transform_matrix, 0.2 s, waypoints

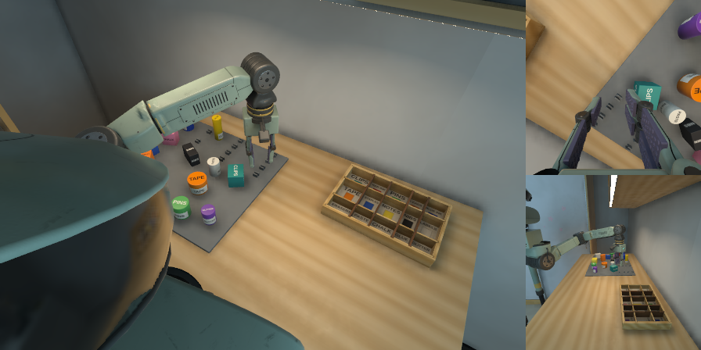R 732 55 104, 0 -1 -100, -46 89 -1, 39. Base. Camera 143 -173 677, 65 25 -71, 35 -94 0
matrix: -0.886 -0.464 0.002 0.732 -0.464 0.886 -0.007 0.055 0.001 -0.007 -1.000 0.104; gripper: 0.039
base: 0.000 0.000 0.000

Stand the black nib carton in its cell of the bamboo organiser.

matrix: -0.780 -0.626 0.001 0.735 -0.626 0.780 -0.004 0.158 0.002 -0.004 -1.000 0.104
